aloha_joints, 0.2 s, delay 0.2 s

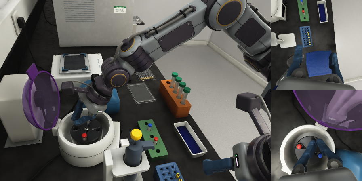R joints 125 -3 -6 79 -6 -11 155, 586 -232 105, 57 -1 -82, 39 -88 28, 0. L joints 143 25 54 111 31 -48 81, 331 44 219, -14 -39 -91, -93 37 -1, 72. Torso joints 520. Camera 565 156 498, -27 -75 -60, -96 26 10
[2.487, 0.428, 0.938, 1.930, 0.539, -0.840, 1.422, 1.00, 2.188, -0.050, -0.111, 1.383, -0.105, -0.200, 2.707, 0.00, 0.520]

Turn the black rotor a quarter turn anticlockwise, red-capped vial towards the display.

[2.487, 0.428, 0.938, 1.929, 0.539, -0.841, 1.422, 1.00, 2.094, -0.040, -0.105, 1.288, -0.094, -0.195, 2.705, 0.00, 0.520]
